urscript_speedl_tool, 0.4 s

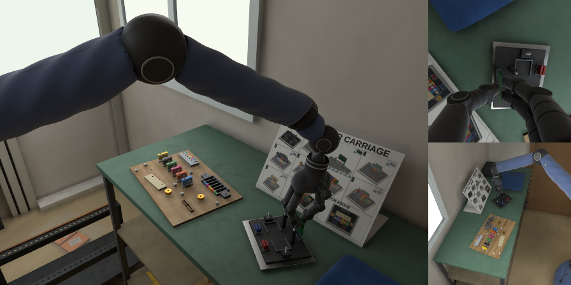R 251 650 738, -12 99 -1, -98 -12 -18, 0, tips 0 -10 176, 15 11 178, -15 11 177. Base. Camera 736, 0 47 88, 100 1 0

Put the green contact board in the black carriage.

speedl(in_tool([0.001, -0.001, 0.016, 0.00, 0.00, 0.00]), a=5)
rq_move(255)
set_thumb([0.000, 0.000, 0.000])
set_index([0.000, 0.000, 0.000])
set_middle([0.000, 0.000, 0.000])
set_base([0.000, 0.000, 0.000])
